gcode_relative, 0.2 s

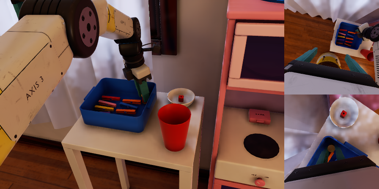R 819 -140 35, 10 -10 -99, -71 -71 0, 26. L 674 71 327, 0 0 -100, 0 -100 0, 110. Camera 125 -396 581, 76 29 -59, 30 -95 -8

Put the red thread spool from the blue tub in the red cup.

T1 G91 G1 X0.1 Y0.1 Z4.9 A0.0 B0.0 C0.0 S0.0
